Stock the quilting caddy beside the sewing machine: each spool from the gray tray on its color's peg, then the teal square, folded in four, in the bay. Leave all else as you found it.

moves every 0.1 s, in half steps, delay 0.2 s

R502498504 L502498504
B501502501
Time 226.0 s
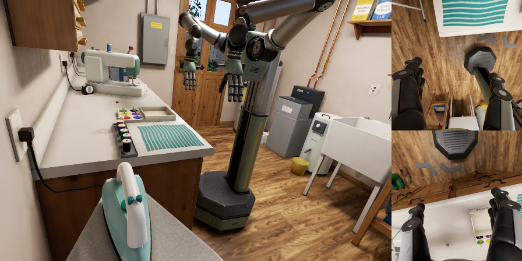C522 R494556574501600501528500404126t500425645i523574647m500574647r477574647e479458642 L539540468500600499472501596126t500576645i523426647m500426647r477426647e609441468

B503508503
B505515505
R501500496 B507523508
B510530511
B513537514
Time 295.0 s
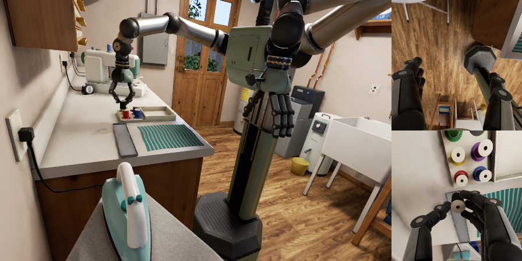C522 R422567485500600500594500533024t500481644i523514645m500522647r477515645e464474542 L552540385500600500459500591126t500576645i523426647m500426647r477426647e622441395

R506502592500492498500
R504500591500492498500
R502500593500492500500
R505502587500494500500
R505500571500496498500
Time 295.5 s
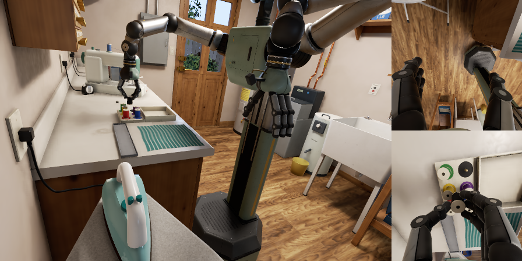C522 R422567510500600500592500540024t500481644i523514645m500522647r477515645e460471568 L552540385500600500459500591126t500576645i523426647m500426647r477426647e622441395

R504500548500496498500
R501500523e502496511
Re500494498
R502498500
hold
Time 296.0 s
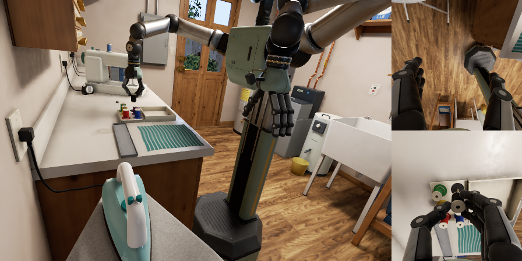C522 R422567523500600500590500543024t500481644i523515645m500522647r477515645e462471582 L552540386500600499459501591126t500576645i523426647m500426647r477426647e622441395

hold
hold
hold
hold
R500498500
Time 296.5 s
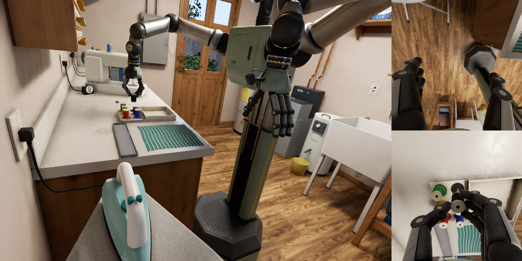C522 R423568523500600500590500543024t500481644i523515645m500522647r477515645e462470582 L552540385500600499459501591126t500576645i523426647m500426647r477426647e622441395

hold
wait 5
R501506504498500500500
R503514507498500498500
R503522507
R502526502
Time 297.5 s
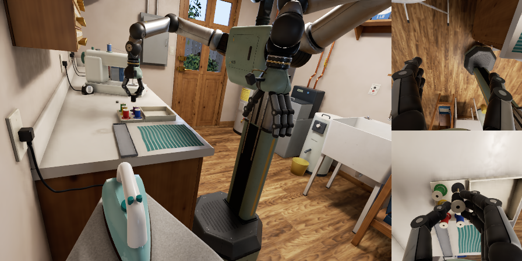C522 R422568523500600500590500543024t500481644i523514645m500522647r477515645e461471582 L552540385500600499459500591126t500576645i523426647m500426647r477426647e622441395

R502524500
R502522500
R502526502
R502528502
R502528502
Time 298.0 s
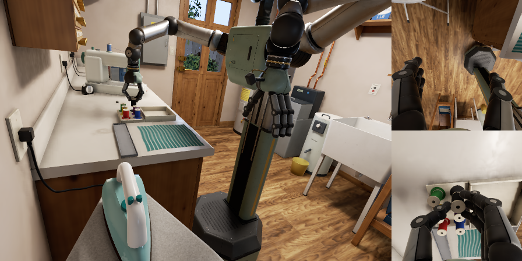C522 R423575524502600500590499543024t500481644i523515645m500522647r477515645e461474581 L552540385500600499459501591126t500576645i523426647m500426647r477426647e622441395

R502522502
R502512502i500499500m500489497r500499500
R502504502
R502502502
hold
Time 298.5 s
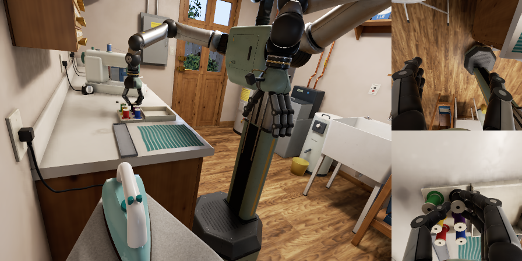C522 R422581524501600500590499543024t500481644i523514645m500522647r477514645e460478580 L552540385500600499459501591126t500576645i523426647m500426647r477426647e622441395

Rt500504499m500492498
Rt500501500m500497499
Rt500499500m500501500
Ri500501500r500501500
Rt500499500i500502500r500502500
Rt500499500m500501500
Rt500497500i500504500m500503500r500504500
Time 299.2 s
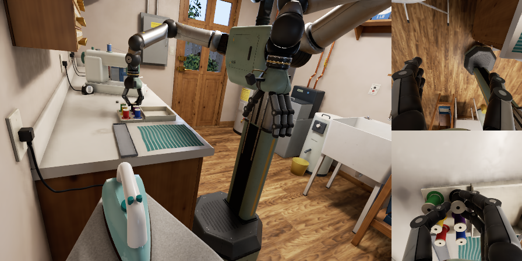C522 R422581524501600500590499543027t500480645i523514645m500524647r477514645e460478580 L552540385500600499459500591126t500576645i523426647m500426647r477426647e622441395

Rt500494500i500508501m500505500r500508501
Rt500495500i500508501m500503500r500508501
Ri500506501m500500499r500506501
R502496502
R502484502t500495500i500506500m500502500r500506500
R502468500t500494500i500507500m500504500r500507500
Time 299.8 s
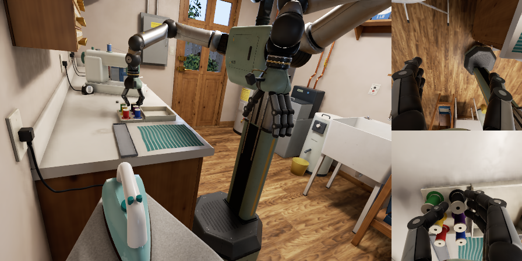C522 R422581524501600500590499543035t500474645i523523646m500527647r477523646e460478580 L552540385500600499459501591126t500576645i523426647m500426647r477426647e622441395

R502448500
R502436502
R503444503
R502458502
R502478502
